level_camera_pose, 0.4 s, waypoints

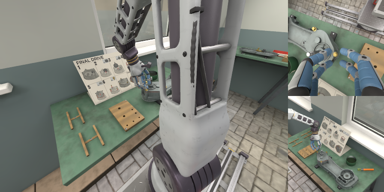R 7 331 499, 38 92 3, -39 19 -90, 20, tips 18 -18 147, 18 18 146, -18 17 147, -18 -17 147. Base. Head -39 40. Camera 490, 0 64 77, 100 0 0
R502583375538592503461519410020t500500500i500500500m500500500r500500500 B500500500 E500500

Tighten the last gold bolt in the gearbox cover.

R505587373511599497415508449020m500501500
